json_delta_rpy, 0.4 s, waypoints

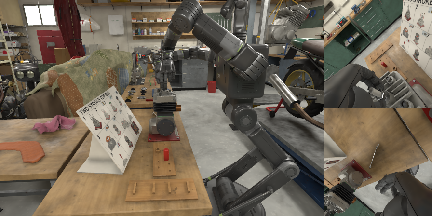R 411 -304 262, -26 97 0, 2 1 -100, 66, tips 15 6 124, 24 87 125, 6 88 126, -10 40 66, -21 39 59. L 381 34 271, 0 0 -100, -3 -100 0, 14, tips 14 -33 124, 24 -64 125, 6 -61 125, -10 -43 56, -22 -41 51. Base. Camera 364 1035 499, 3 -94 -33, -100 -3 -2

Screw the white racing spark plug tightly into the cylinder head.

{"right": {"position": {"x": 0.3, "y": -0.4, "z": -0.2}, "rotation": {"roll": 0.1, "pitch": -0.2, "yaw": -0.2}, "grip": 0.68, "thumb": {"thumb_x": -0.7, "thumb_y": -0.5, "thumb_z": 0.2}, "middle": {"middle_x": 0.0, "middle_y": 0.3, "middle_z": 0.0}, "ring": {"ring_x": -0.1, "ring_y": -0.3, "ring_z": -0.8}, "little": {"little_x": 0.3, "little_y": 0.0, "little_z": 0.0}}, "left": {"position": {"x": 0.4, "y": -0.4, "z": -0.1}, "rotation": {"roll": 0.1, "pitch": -0.1, "yaw": -0.2}, "grip": 0.22, "thumb": {"thumb_x": 0.3, "thumb_y": 3.6, "thumb_z": 0.1}, "index": {"index_x": 0.0, "index_y": -3.2, "index_z": 0.1}, "middle": {"middle_x": 0.0, "middle_y": -4.3, "middle_z": 0.2}, "ring": {"ring_x": -0.4, "ring_y": 0.5, "ring_z": -0.6}, "little": {"little_x": 0.9, "little_y": 1.1, "little_z": 1.4}}, "base": {"forward": 0.0, "left": -0.1, "turn_left": 0.0}}
